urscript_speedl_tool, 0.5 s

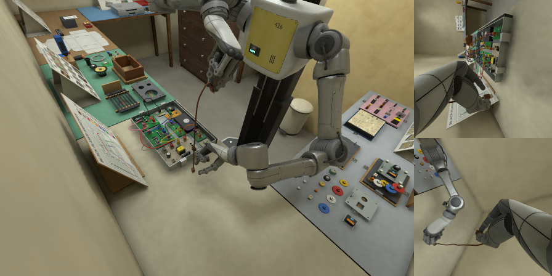R 40 272 437, -30 91 -30, 70 -1 -71, 0, tips 17 38 134, 17 60 135, 7 48 68, -11 47 60. L 17 615 405, -68 68 -28, 38 0 -93, 15, tips 15 -28 135, 17 -73 136, 7 -47 80, -11 -44 71. Base. Camera 760, 5 74 67, 100 -7 0

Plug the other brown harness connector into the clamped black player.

speedl(in_tool([0.000, 0.000, 0.000, 0.00, 0.00, 0.00]), a=5) # right
rq_move(255) # right
set_thumb([0.000, 0.000, 0.000]) # right
set_index([0.000, 0.000, 0.000]) # right
set_middle([0.000, 0.000, 0.000]) # right
set_ring([0.000, 0.000, 0.000]) # right
speedl(in_tool([-0.016, -0.006, 0.037, 0.00, 0.00, 0.00]), a=5) # left
rq_move(217) # left
set_thumb([0.000, 0.000, 0.000]) # left
set_index([0.000, 0.000, 0.000]) # left
set_middle([0.000, 0.000, 0.000]) # left
set_ring([0.000, 0.000, 0.000]) # left
set_base([0.000, 0.000, 0.000])
